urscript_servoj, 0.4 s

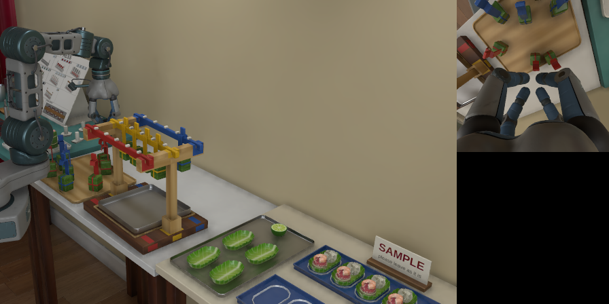R joints -37 0 -4 112 3 71 -5, 443 275 202, 2 -1 -100, 78 63 1, 24, tips 0 -21 157, 21 0 157, 0 21 157, -21 0 158. Torso joints 541. Base. Camera 235 -1571 879, 31 87 -39, 95 -32 3
servoj([-0.6372, -0.0074, -0.0696, 1.9486, 0.0584, 1.2463, -0.0901])
rq_move(217)
set_thumb([0.000, -0.021, 0.157])
set_index([0.021, 0.000, 0.157])
set_middle([0.000, 0.021, 0.157])
set_ring([-0.021, 0.000, 0.158])
set_torso([0.541])
set_base([0.000, 0.000, 0.0000])

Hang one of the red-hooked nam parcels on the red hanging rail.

servoj([-0.6445, 0.0011, -0.0168, 2.0170, -0.0008, 1.1428, -0.0267])
set_index([0.020, 0.000, 0.157])
set_base([0.000, 0.000, 0.0003])
